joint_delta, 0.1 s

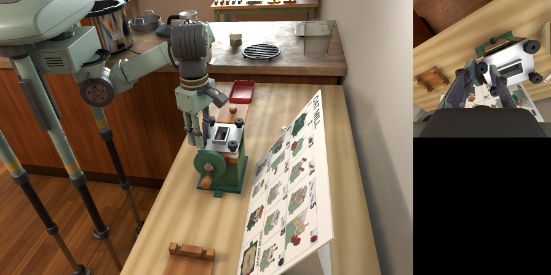R joints -15 108 70 94 -111 -107 126, 619 -282 174, 0 0 -100, 53 85 0, 31. Torso joints 618. Base. Camera 750 -908 645, -15 79 -60, 99 12 -9

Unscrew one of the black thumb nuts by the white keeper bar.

R502494496501505496767483 T501
